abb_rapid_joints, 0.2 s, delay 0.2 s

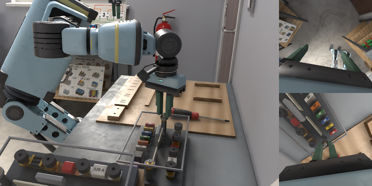R joints 95 106 -66 93 -83 87 134, 321 -668 887, 0 0 -100, -58 82 0, 19. L joints 12 119 37 112 121 -92 37, 418 369 1046, 0 0 -100, 0 -100 0, 110. Torso joints 335. Base. Camera 31 -1338 1255, 28 88 -39, 95 -30 0
T_ROB_R: MoveAbsJ [95.1,105.6,-66.3,93.4,-83.4,87.2,133.7], vmax, fine, tool0;
T_ROB_R: g_MoveTo 19.3;
T_ROB_L: MoveAbsJ [12.4,119.3,37.2,112.2,120.9,-92.2,37.2], vmax, fine, tool0;
T_ROB_L: g_MoveTo 110.0;
Set_torso [334.9];
Set_base [0.0,0.0,0.0];

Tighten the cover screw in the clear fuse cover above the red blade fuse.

T_ROB_R: MoveAbsJ [99.7,105.1,-70.1,93.4,-84.6,88.0,82.9], vmax, fine, tool0;
T_ROB_L: MoveAbsJ [11.9,119.2,37.0,112.4,120.6,-91.8,37.3], vmax, fine, tool0;
Set_torso [338.3];
